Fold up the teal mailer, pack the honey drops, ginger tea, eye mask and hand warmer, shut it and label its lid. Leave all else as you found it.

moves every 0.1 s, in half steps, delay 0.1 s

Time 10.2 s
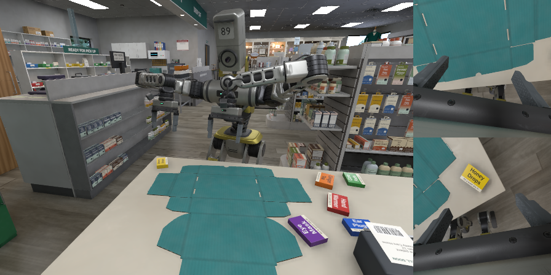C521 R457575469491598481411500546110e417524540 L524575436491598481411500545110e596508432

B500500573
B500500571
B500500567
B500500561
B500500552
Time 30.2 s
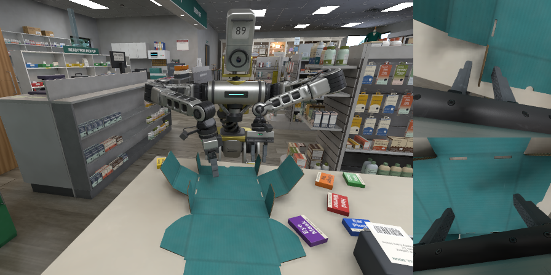C521 R512598415516599500495500600105e451534463 L559601442498595469400500506030e626520453

R514576498502524496500 L500500500500500500495
R507558499501514498500 L500500500
R502536501 L500500500500500500495
R500522500
R500520500 L500498500500500500495
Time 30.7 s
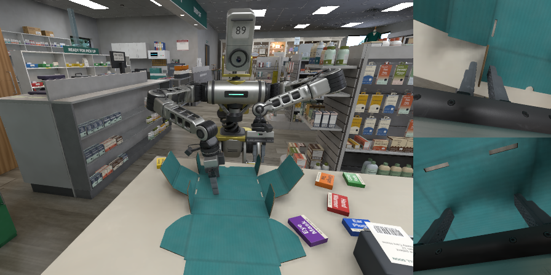C521 R514612415517598499507500600105e453540462 L559601442498595469400500506020e626520453

R500524500 L500500500
R500532500 L499502497500500500495
hold
R500534500 L500502496503500499497
L499496488516500499500
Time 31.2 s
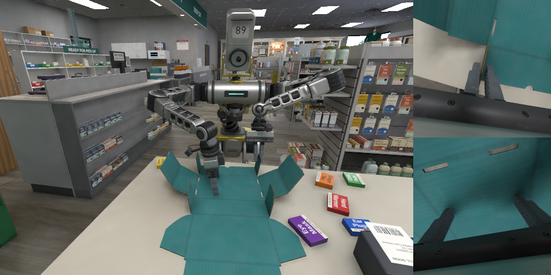C521 R514612414517598499507500600106e453541462 L559601442498595469400500507006e626520453

L501490480530500497497
L499488471542500496500
L500488462547498494500
L497490452530498497500
L495496442507498499500e481500493
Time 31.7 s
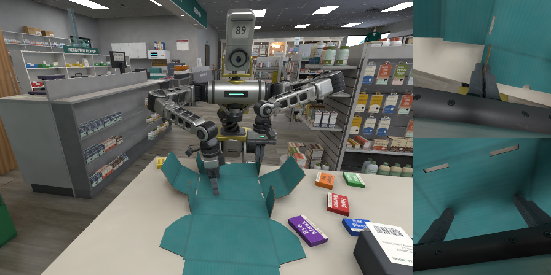C521 R514612414518598499508500600105e453541462 L558598435500600503400500508003e625523452

L493504437494498499504
L490512433488496501500
L491524436
L491532440490496502504
L490538451491496500500
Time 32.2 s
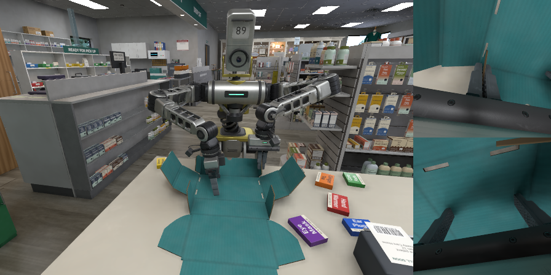C521 R514612414518598499508500600105e453541462 L557600422500600501400500508004e621524450

L490542460493496501500
L492540470
L493532481497498501500
L495524491
hold
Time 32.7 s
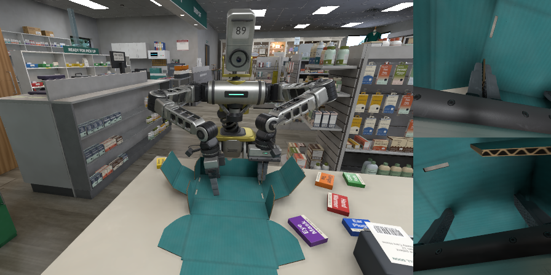C521 R514612414518598499508500600105e453541462 L556606415500600497400500508004e617529448

L496514498
hold
L499502497500500500500
hold
hold
hold
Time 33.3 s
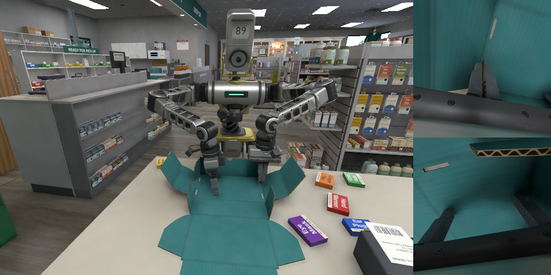C521 R514612414518598499508500600105e453541462 L556607415500600496400500508003e617529448

L499502497500500500500
hold
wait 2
L499502497503500499529
hold
hold
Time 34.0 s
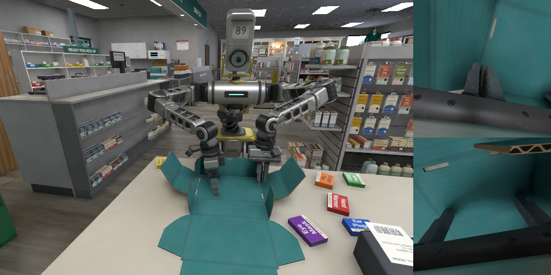C521 R514612414518598499508500600105e453541462 L556606415500600496400500509032e617529448

hold
hold
L497476492500496500500
L494434484
L496414467497498501500
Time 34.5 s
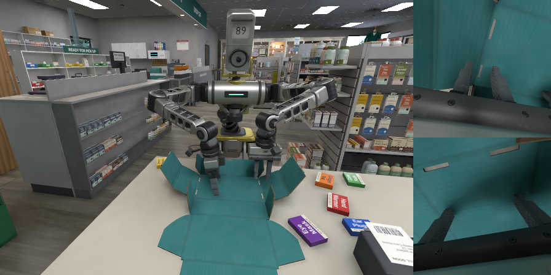C521 R514612414518598499508500600105e453541462 L556599413500600496400500507032e617526448

L497422445493500501500
L498448417484502501500e476478499
L498476388477504502500
L499502377477504502500
L497526386482502500500
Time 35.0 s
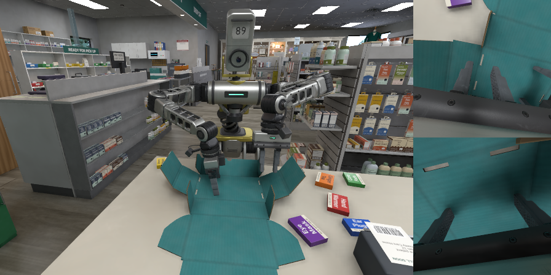C521 R514612414518598499508500600105e453541462 L555587392498598483400499509032e612523448

L495544413489502499500
L497560452
L497560479497500501500
L500548491497500501495e495516497
L500530496e496504498
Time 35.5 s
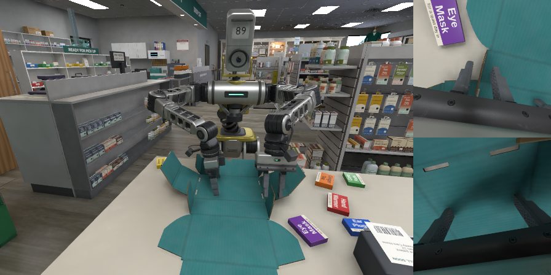C521 R514612414518598499508500600105e453541462 L555600377497597476400500510028e601534445

L498514499500500500495e500502500
Le502502501
L499504497500500500495
hold
L500502496500500500495
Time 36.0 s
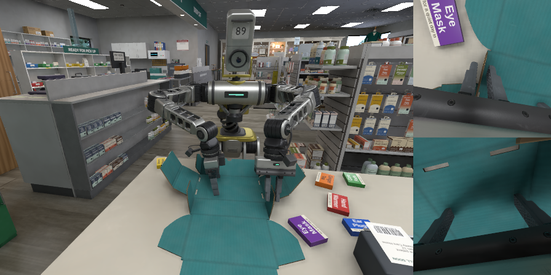C521 R514612414518598499508500600105e453541462 L555601377497597475400500510018e601535445

hold
L501504498501500498496
hold
L499504497502500501497
hold
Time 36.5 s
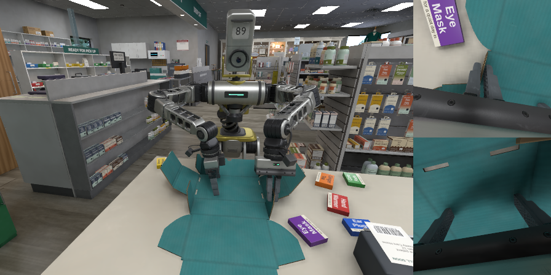C521 R515612414518598499508500600105e453541462 L553601377496597476401499510003e601535445

L509504495
L510500498490498497500
L508492506475498497497
L510486516463498498500
L510484525458500500500
